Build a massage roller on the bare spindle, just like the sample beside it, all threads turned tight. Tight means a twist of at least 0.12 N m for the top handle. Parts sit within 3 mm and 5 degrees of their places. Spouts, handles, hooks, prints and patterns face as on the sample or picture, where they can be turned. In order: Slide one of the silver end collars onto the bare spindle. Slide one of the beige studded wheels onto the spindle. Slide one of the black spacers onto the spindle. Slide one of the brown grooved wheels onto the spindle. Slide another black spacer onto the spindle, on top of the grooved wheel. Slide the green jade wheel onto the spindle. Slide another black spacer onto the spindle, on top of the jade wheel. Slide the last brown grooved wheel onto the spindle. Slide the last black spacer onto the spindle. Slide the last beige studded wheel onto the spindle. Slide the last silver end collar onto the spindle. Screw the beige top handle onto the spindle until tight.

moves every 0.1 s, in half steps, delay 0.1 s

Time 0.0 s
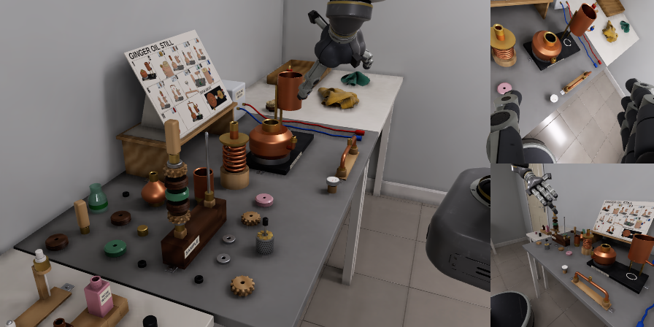C525 R553569532505570571582456537152t500408676i530590678m500590678r470590678e610469424

hold
B500500497
B500500488
B500500477
R502500502 B500500465
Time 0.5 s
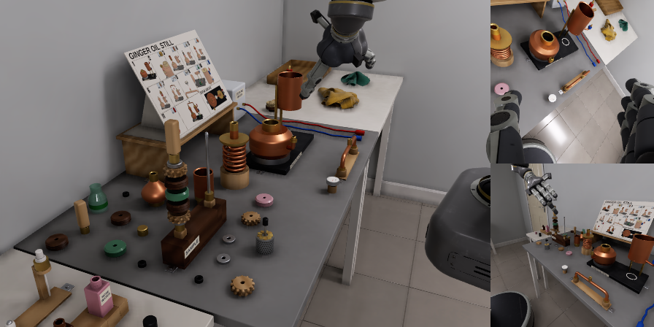C525 R556569534507570571583456535152t500408676i530590678m500590678r470590678e610469424

B500500455
R502500500 B500500446
R502500500 B500500439
B500500433
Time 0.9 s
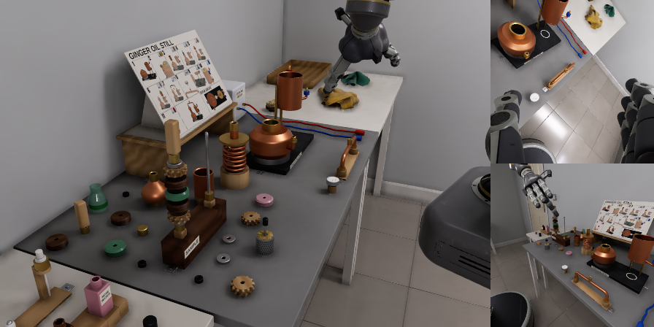C525 R576569543517570569587456522152t500408676i530590678m500590678r470590678e612469426

R502500500 B500500429
B500500425
B500500424
B500500425
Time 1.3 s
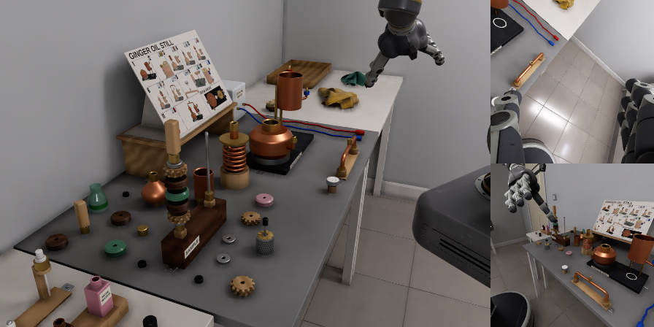C525 R608569551533570564590456502152t500408676i530590678m500590678r470590678e616469429

R500500500 B500500428
B500500432
B500500437
B500500445
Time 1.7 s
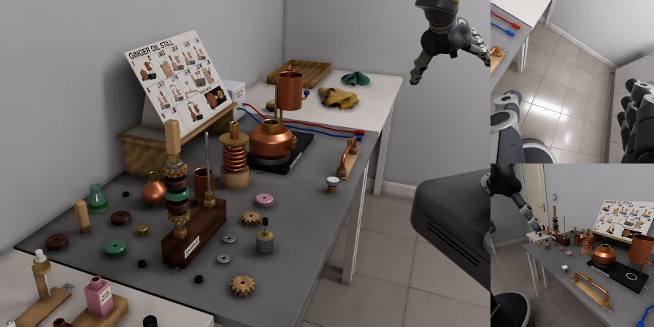C525 R639569552546570555588456483152t500408676i530590678m500590678r470590678e621469431

B500500454
R498500500 B500500464
B500500474
R498500500 B500500485
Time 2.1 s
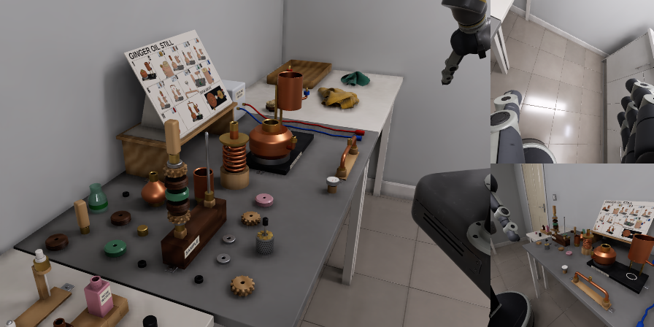C525 R658569549552570548585456471152t500408676i530590678m500590678r470590678e624469431

R496500499 B502500495
B508500500
B518500501
B528500501
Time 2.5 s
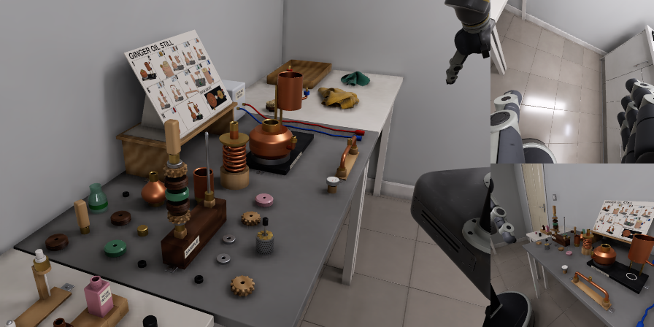C525 R660569551553570548585456469152t500408676i530590678m500590678r470590678e624469433

B538500501
R499500504 B547500501
B554500501
B559500501
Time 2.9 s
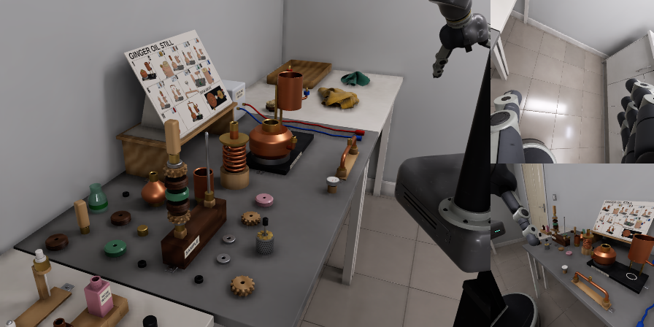C525 R656569569553570548585456470152t500408676i530590678m500590678r470590678e621469449

B563500500
B565500500
B565500501
B564500501
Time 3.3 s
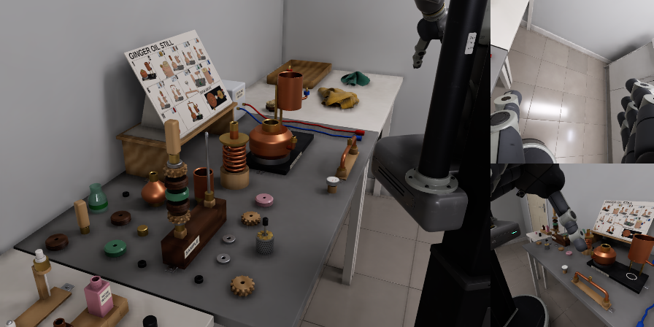C525 R651569597553570548585456470152t500408676i530590678m500590678r470590678e617469476

B561500500
B556500500
B549500501
B541500501
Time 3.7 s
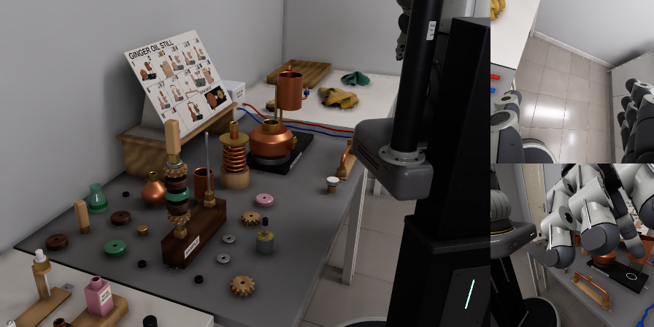C525 R646569624553570548585456470152t500408676i530590678m500590678r470590678e612469503

B533500500
B523500500
B513500500
B504500502
